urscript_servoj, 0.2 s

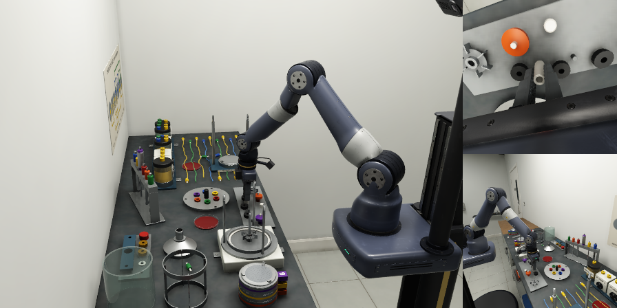R joints 45 52 84 0 43 -46, 403 -343 897, 1 0 -100, -1 100 0, 15. Torso joints 582. Base. Camera 673 1135 1713, -13 -91 -39, -99 14 0
servoj([0.7875, 0.9123, 1.4608, 0.0073, 0.7572, -0.8048])
rq_move(220)
set_torso([0.582])
set_base([0.000, 0.000, 0.0000])

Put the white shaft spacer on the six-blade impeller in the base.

servoj([0.7825, 0.8453, 1.4697, 0.0065, 0.8142, -0.7993])
rq_move(228)
set_base([0.000, 0.000, -0.0001])
